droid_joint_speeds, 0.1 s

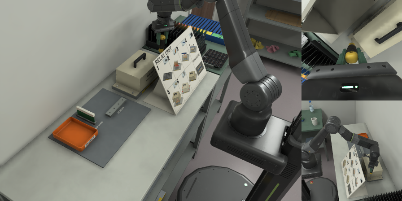R joints 18 50 61 0 69 -164, 626 -258 197, 0 0 -100, 57 82 0, 31. Torso joints 527. Base. Camera 74 901 934, 34 -66 -68, -87 -50 5

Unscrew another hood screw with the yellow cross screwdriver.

[-0.01, 0.01, -0.02, 0.00, 0.02, 1.79, 0.80, 0.001, 0.000, 0.000, 0.00]
